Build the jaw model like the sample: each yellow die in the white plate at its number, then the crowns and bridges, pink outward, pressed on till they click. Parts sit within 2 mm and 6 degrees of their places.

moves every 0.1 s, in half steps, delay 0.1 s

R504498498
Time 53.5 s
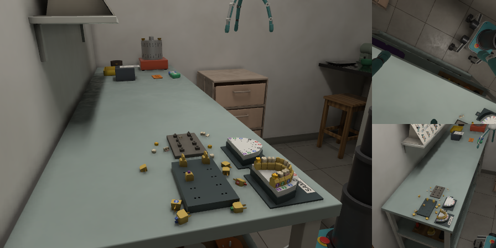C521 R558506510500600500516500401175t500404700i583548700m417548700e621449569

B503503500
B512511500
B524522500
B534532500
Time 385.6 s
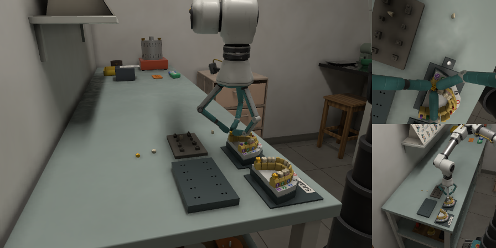C521 R530570399500600503600500506011t500489667i510506667m489506667e525460477

Ri503502500m497502500
Rt500498501
hold
hold
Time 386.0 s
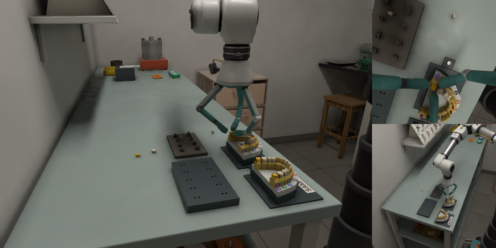C521 R530570399500600503600500506019t500484668i514508668m486508667e525460477

hold
R501494498
R501488498
R501480498
R502474497500496500500
R496474491500478500500
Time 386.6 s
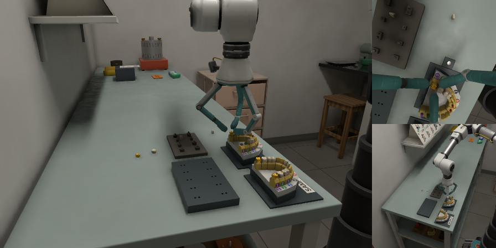C521 R530569399500600503600500506019t500484668i514508668m486508667e526459477

R489476482500454500500e499488493
R481482473501424498500e496490484
R473486466499402497500e494494478
R468488463499388497500
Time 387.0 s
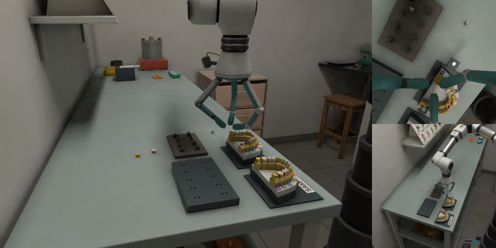C521 R528566397500600502595500531019t500484668i514508668m486508667e526457476

R462490462499378497500
R463494465499374497500
R459496467499372497500
R460498470498372499500
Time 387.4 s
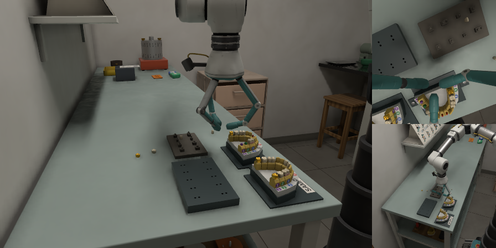C521 R522564391500600502559498581019t500484668i514508668m486508667e524458472

R457498475498372499500e495512488
R454500480498372499500e494510490
R451500486500372500500
R449502492500370500500
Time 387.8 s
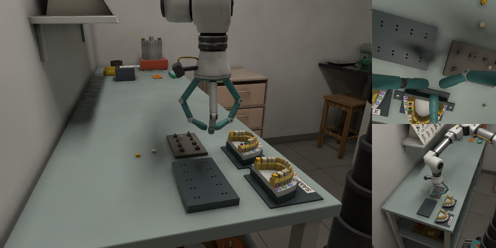C521 R515565388500600501495499600019t500484668i514508668m486508667e523460469

R446504497500370500500
R442504504498370499500
R439506509498372499500
R439508514498372499500e501518510
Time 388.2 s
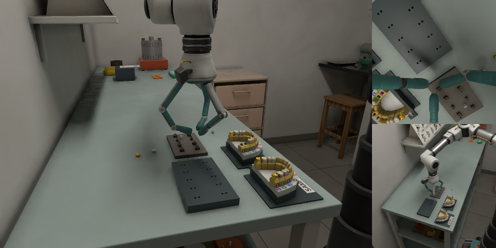C521 R505566387500600501427499569019t500484668i514508668m486508667e523463469

R436510519500372500500
R434512522500372500500
R433514529500372500500
R431518532500372500500
